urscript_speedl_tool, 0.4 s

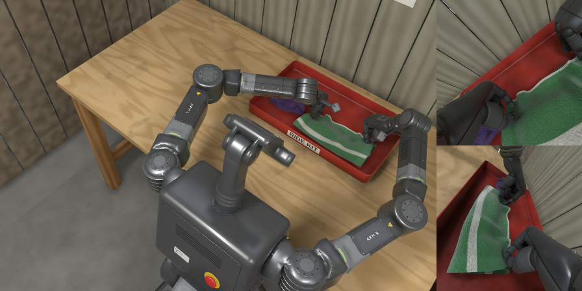R 513 1142 875, 0 100 0, -47 0 88, 0, tips 11 42 123, 17 48 125, 7 45 63, -10 43 56, -22 42 51. L 350 1139 988, 0 100 -1, -62 -1 -79, 0, tips 16 -37 124, 21 -57 125, 7 -43 74, -10 -40 66, -21 -39 60. Base. Camera 1968, 0 80 60, 100 0 0

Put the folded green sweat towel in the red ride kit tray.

speedl(in_tool([-0.003, -0.015, -0.001, 0.00, 0.00, 0.00]), a=5) # right
rq_move(255) # right
set_thumb([0.000, 0.000, 0.000]) # right
set_index([0.000, 0.000, 0.000]) # right
set_middle([0.000, 0.000, 0.000]) # right
set_ring([0.000, 0.000, 0.000]) # right
set_little([0.000, 0.000, 0.000]) # right
speedl(in_tool([-0.016, 0.001, 0.002, 0.00, 0.00, 0.00]), a=5) # left
rq_move(254) # left
set_thumb([0.000, 0.000, 0.000]) # left
set_index([0.000, 0.000, 0.000]) # left
set_middle([0.000, 0.000, 0.000]) # left
set_ring([0.000, 0.000, 0.000]) # left
set_little([0.000, 0.000, 0.000]) # left
set_base([0.000, 0.000, 0.000])
